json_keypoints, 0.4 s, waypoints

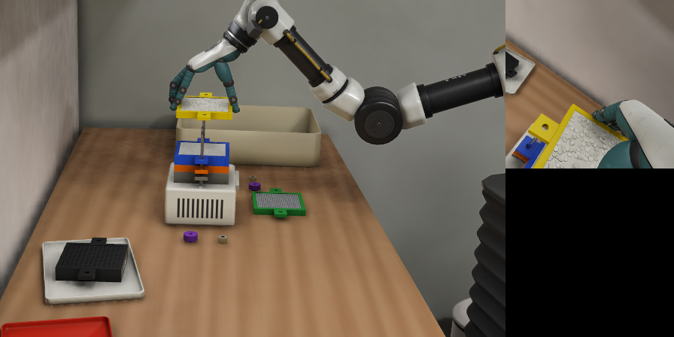R 655 -379 229, 2 3 -100, 98 -17 1, 96, tips 15 -15 122, 21 109 123, 4 106 124, -13 106 121, -28 103 103. Base. Camera 948 1258 623, -23 -93 -30, -97 22 5
{"arm": {"points": [652.7, -382.9, 348.6, 597.6, -368.8, 228.1, 711.8, -388.8, 229.3], "thumb": [15.1, -15.4, 121.7], "index": [21.3, 109.5, 122.6], "middle": [3.7, 106.4, 124.5], "ring": [-12.8, 105.8, 121.1], "little": [-27.5, 102.6, 103.2]}, "base": [0.0, 0.0, 0.000]}

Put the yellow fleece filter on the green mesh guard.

{"arm": {"points": [582.4, -389.8, 351.3, 528.6, -375.9, 230.9, 640.2, -395.5, 232.0], "thumb": [14.2, 19.6, 126.7], "index": [20.1, 90.3, 127.4], "middle": [4.0, 100.1, 125.2], "ring": [-11.7, 99.6, 122.8], "little": [-27.4, 102.6, 103.3]}, "base": [0.2, -0.1, 0.000]}
